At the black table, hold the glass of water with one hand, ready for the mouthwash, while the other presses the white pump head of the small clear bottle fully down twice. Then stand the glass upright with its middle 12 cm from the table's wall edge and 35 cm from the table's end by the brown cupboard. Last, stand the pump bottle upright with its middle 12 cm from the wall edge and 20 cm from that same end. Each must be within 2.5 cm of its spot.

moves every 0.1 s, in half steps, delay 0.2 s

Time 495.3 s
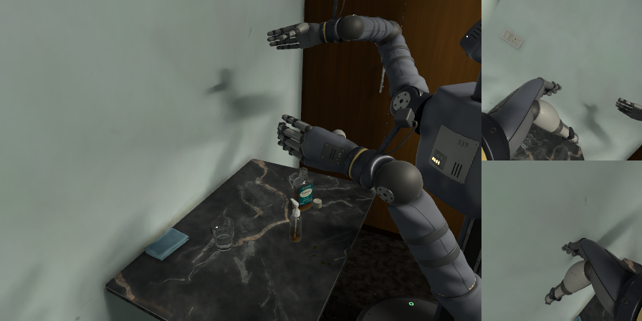C527 R528544533403514478479508598096t515488623i521606624m504606625r487607622l472604602e631555575 L535574418495512599595530501096t515512623i521394624m504394625r487393622l472396602e603642352

hold
Lt507496501i500497499m500499500
Lt537474501i501491496m500491499r500496499
Lt557443487i503475486m500478495r499487495l497496497
Lt548419466i505470479m500462483r497472485l494491493
Lt508414454i504473478m500466480r496470480l490484486
Lt485441465i503485485m501479484r496480485l491484485
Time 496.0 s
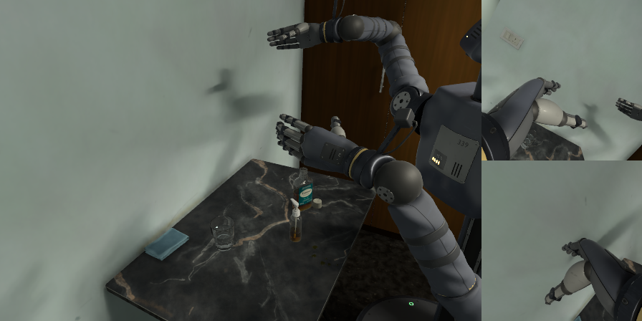C527 R528544533403514478479508598096t515488623i521606624m504606625r487607622l472604602e631555575 L535574418495512599595530501080t566473618i523378616m504376622r487383618l470394602e603642352

Lt480471483i501495495r498491492l495493493
Lt488492496i499500500m500499499l498498497
Lt495506506i493524518m499521514r500508507l499502501
Lt493522512i491558526m499574518r502551521l502523512
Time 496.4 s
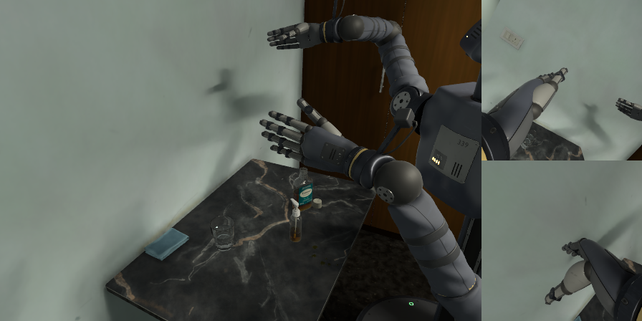C527 R528544533403514478479508598096t515488623i521606624m504606625r487607622l472604602e631555575 L535574418495512599595530501030t561399576i526361602m505348603r483357600l462381590e603642352

Lt484535511i493578518m501600483r506591500l510562506
Lt471543500i497561505m503576454r507585459l515574475
Lt473535494i500533497m502531456r504546447l511548456
Lt481522493i501510498l507515468
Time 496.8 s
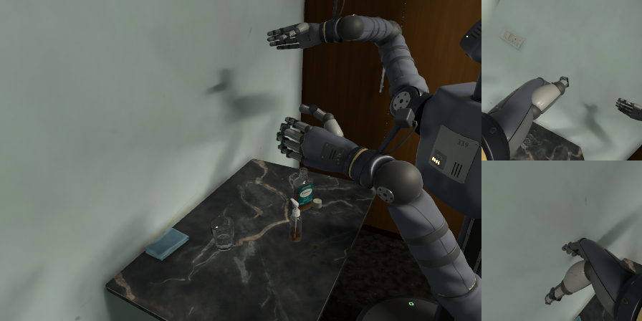C527 R528544533403514478479508598096t515488623i521606624m504606625r487607622l472604602e631555575 L535574418495512599595530501000t546425588i516430629m505442607r488435612l469431604e603642352

Lt491509496i501503499l503501487
Lt498502499l501500495
Rt500499499i500502499 Lt498502499i500504499r500500499
Rt500492497i500509496m500505498r500503499
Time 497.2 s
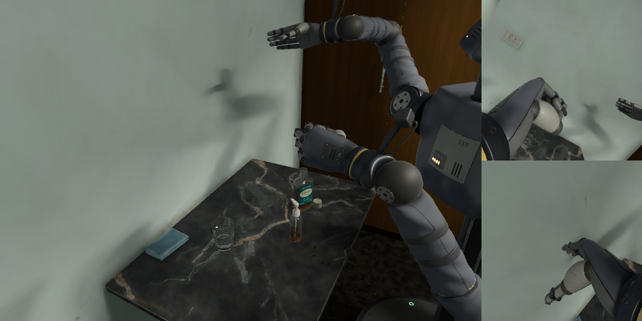C527 R528544533403514478479508598096t515488623i521606624m504606625r487607622l472604602e631555575 L535574418495512599595530501000t522454581i517449625m506456575r490460567l478462562e603642352

Rt498485492i500517490m500513493r500510495l499505497
Rt499481487i500522484m500518487r500515490l499511492
Rt500484487i500517487m500517486r500516488l498517485
Rt501491492i500509491m500512490l499513488
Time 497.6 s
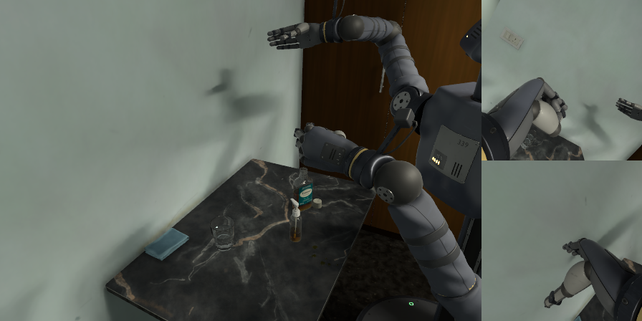C527 R528544533403514478479508598096t514477618i521616619m504615621r487613618l471607600e631555575 L535574418495512599595530501000t521456580i517452625m506456575r490460566l478462560e603642352

Ri500504495r500508493
Rt501498498i500501498r500506495l499505495
Rr500504497l499503496
hold
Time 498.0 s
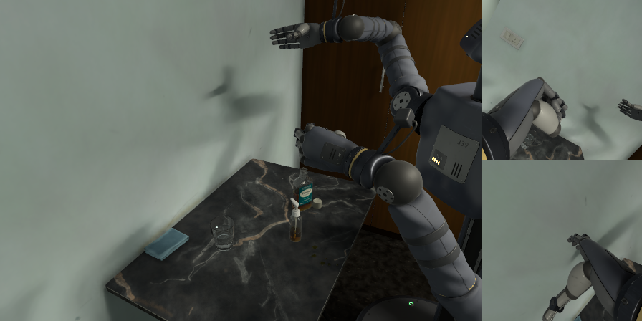C527 R528544533403514478479508598096t515464608i521629607m504630608r487628607l470622587e631555575 L535574418495512599595530501000t521456580i517452625m506456575r490460566l478462560e603642352

R496508500493498498500
R490518497483494496500e496510506
R483530496474490493500e495516508
R477540491462486491500e492522512
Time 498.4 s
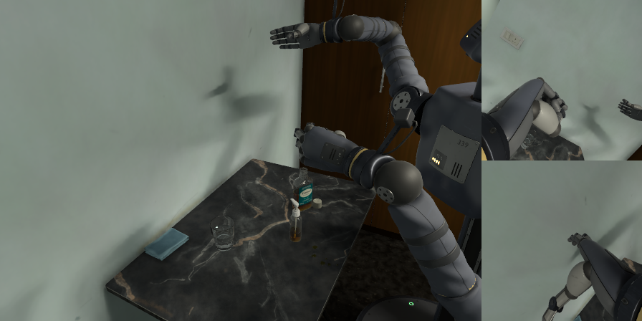C527 R527546532404514476478514597096t515463606i521630607m504630608r487631605l470623586e630556576 L535574418495512599595530501000t521456580i517452625m506456575r490460566l478462560e603642352

R475550484451482489500e487530516
R473556478441480486500e481538518
R470560471430478484500e477546519
R471558462416478481500e476550520
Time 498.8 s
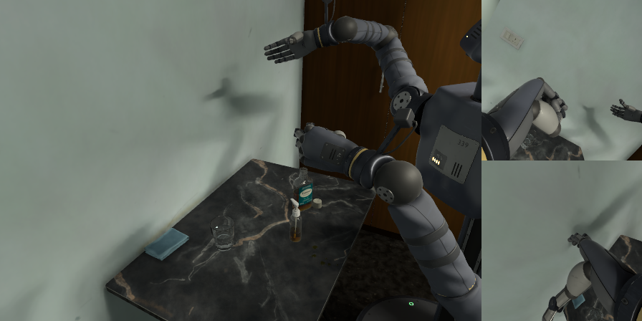C527 R523555529408511462470541586096t515463606i521630607m504630608r487631605l470623586e627562579 L535574418495512599595530501000t521456580i517452625m506456575r490460566l478462560e603642352

R471552451404478479500e471556520
R471544447395480476500e466562517
R470534445387482472500e463566514
R467522446379484469500e459568511
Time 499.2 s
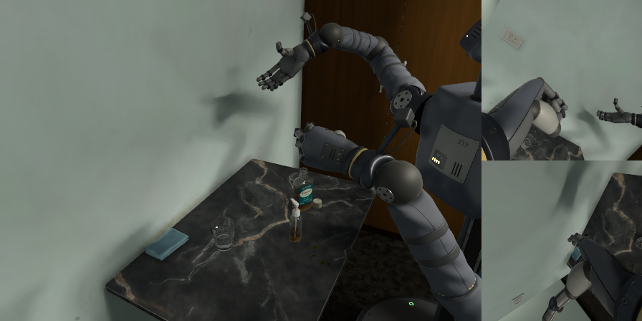C527 R517566520416493446469588537096t515463606i521630607m504630608r487631605l470624585e621574583 L535574418495512599595530501000t521456580i517452625m506456575r490460566l478462560e603642352

R463510452371488465500e453574507
R456504463365492459500
R446502476363494454500
R433508487362498447500
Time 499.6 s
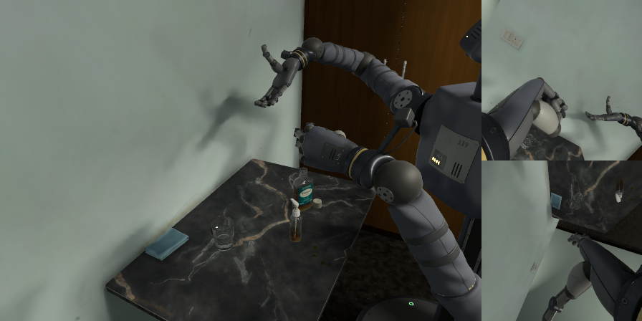C527 R508569509415465461496579438096t515463606i521630607m504630608r487631605l469624585e612589585 L535574418495512599595530501000t521456580i517452625m506456575r490460566l478461560e603642352

R422520498362502441500
R413542503366504435500
R410564504371506431500
R409588498377510429500e441560463
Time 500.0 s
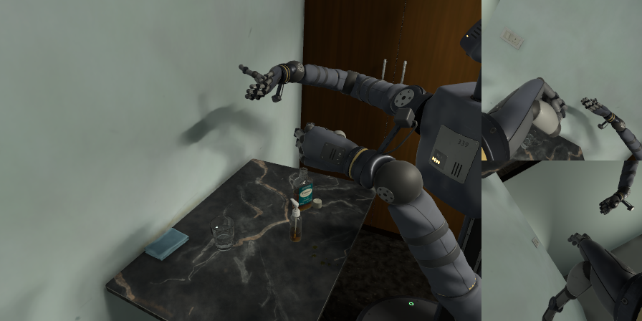C527 R491574510402482493510487401096t515463606i521630607m504630608r487631605l469624585e599605581 L535574418495512599595530501000t521456580i517452625m506456575r490460566l478462560e603642352

R414612488386514426500
R424638475395516422500
R440648461406520422500e447548452
R459658447417520422500e449540449
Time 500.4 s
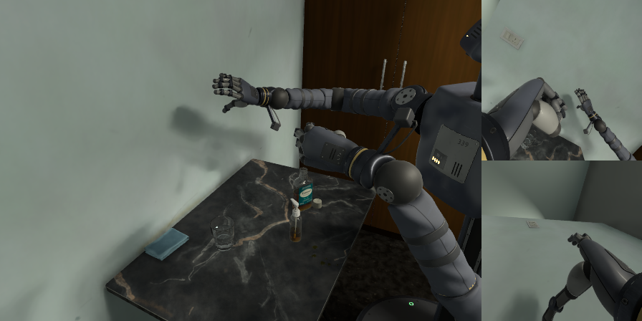C527 R475594508404527497480424439096t515463606i521630607m504630608r487631605l469624585e587617572 L535574418495512599595530501000t521456580i517452625m506456575r490460566l478462560e603642352

R477654438429522424500e453532449
R494648434440524427500e457528448
R508634437453524432500e460520451
R519620444464522439500e467516457
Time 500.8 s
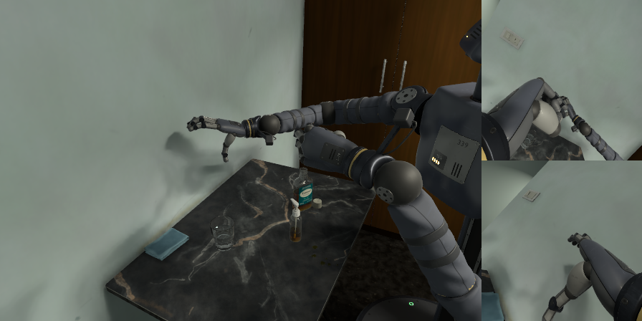C527 R468629496431569480430429493096t515463606i521630607m504630608r487631605l469624585e576624561 L535574418495512599595530501000t521456580i517452625m506456575r490460566l478462560e603642352

R526604451474520443500e473512463
R529584459482518451500e475504467
R528568468487516460500e479502472
R526552477492514467500e482502475
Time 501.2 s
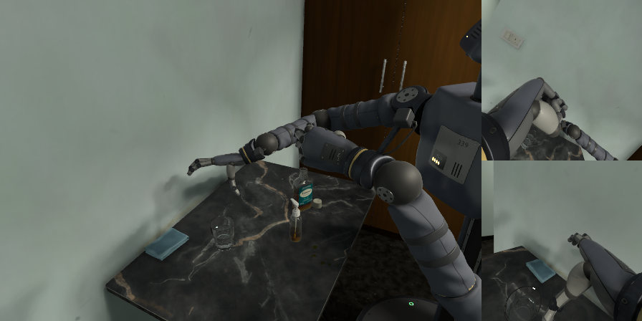C527 R474657483465588468407471522096t515463606i521630607m504630608r487631605l469624585e570627552 L535574418495512599595530501000t521456580i517452625m506456575r490460566l478462560e603642352

R521538483495510474500e489502483
R513522489496506484500e491500488
R507510495
hold
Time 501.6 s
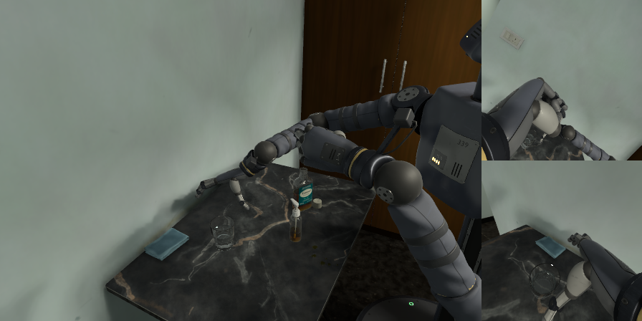C527 R479666479480591465405491531096t515463606i521630607m504630608r487631605l469624585e567628549 L535574418495512599595530501000t521456580i517452625m506456575r490460566l478462560e603642352

hold
hold
R497522493t500506506i500493507m500492507r500492507l502493508
R496546484502502499500t500512510i500488510m500488510r500487510l503489511
